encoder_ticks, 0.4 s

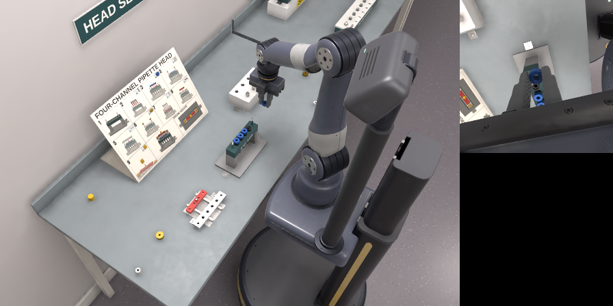R joints 26 12 107 0 61 -116, 351 -145 202, 0 -1 -100, -100 0 0, 18. Torso joints 549. Base. Camera -111 793 1262, 33 -51 -79, -84 -55 1
2347,2187,3268,2042,2737,726,18,549,0,0,2048

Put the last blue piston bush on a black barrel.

2209,2225,3307,2048,2661,861,0,549,0,0,2048
